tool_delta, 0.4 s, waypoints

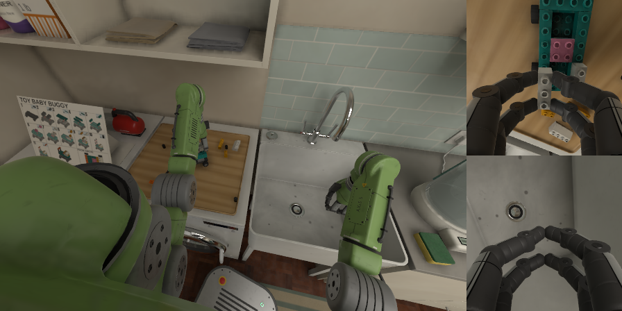R 389 625 267, 0 100 0, -31 0 -95, 0, tips 18 -5 146, 18 8 146, -18 6 146, -18 -7 146. L -138 564 506, -1 100 2, -34 -3 94, 9, tips 19 13 145, 18 -12 146, -18 -13 145, -18 12 145. Base. Camera 691, 1 77 63, 100 -1 0

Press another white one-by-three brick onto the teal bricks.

R500500500500500500500t500502499i500496498m500497498r500504499 L500499507501500500491t500474484i500539474m500537476r500462475 B500500500
